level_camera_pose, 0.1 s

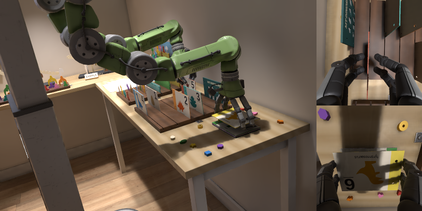R 208 436 963, 0 100 0, -38 0 93, 126, tips 19 -81 142, 18 80 143, -18 80 143, -18 -81 142. L 81 370 1327, 12 94 -32, -92 -2 -39, 22, tips 18 19 146, 18 -19 147, -18 -19 146, -18 19 147. Base. Camera 454, -5 34 94, 99 16 0
R552609491500600500462500593126t500500500i500500500m500500500r500500500 L520592582512594468408498461022t500500500i500500500m500500500r500500500 B500500500

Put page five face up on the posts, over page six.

R552609491499600500462500593126t500512505i500481506m500484506r500521507 L520592582511594468408498461017t500497500i500504500m500503500r500496500
